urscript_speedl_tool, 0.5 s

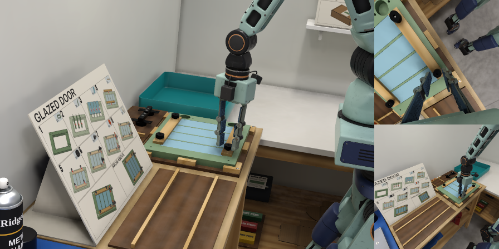R 171 626 1562, -1 100 0, 84 1 -54, 34. Base. Camera 1534, 3 35 93, 100 -9 0

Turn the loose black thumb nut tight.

speedl(in_tool([0.000, 0.001, 0.001, 0.00, -0.01, -2.22]), a=5)
rq_move(192)
set_base([0.000, 0.000, 0.000])
